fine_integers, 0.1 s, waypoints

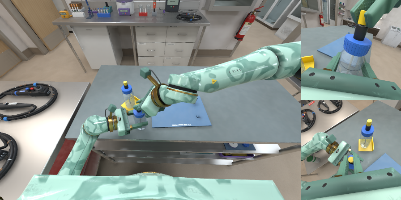R 363 55 183, 26 62 -74, 91 -40 -1, 15. L 366 41 78, 34 -91 -22, -94 -35 0, 57. Camera 119 2 533, 61 1 -79, 2 -100 0
36271,5491,18324,-21875,-14190,-8334,1499,36613,4086,7830,16547,-11500,13261,5732

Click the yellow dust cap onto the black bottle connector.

36302,5504,18480,-21976,-14139,-8337,32,36579,4025,7708,16514,-11496,13227,4746
